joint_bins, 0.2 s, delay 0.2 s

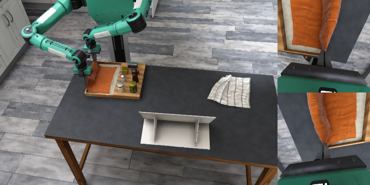R joints 77 45 -92 105 78 -82 -105, 557 -206 95, 0 0 -100, 23 97 0, 2. L joints 94 -10 -112 105 88 -67 102, 343 -156 96, 0 1 -100, -22 -98 -1, 2. Torso joints 671. Base. Camera 1866 130 1363, -68 0 -74, 7 100 -6

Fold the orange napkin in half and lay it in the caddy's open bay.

128 127 128 128 128 128 128 0 128 129 128 129 128 128 128 6 128 128 128 128
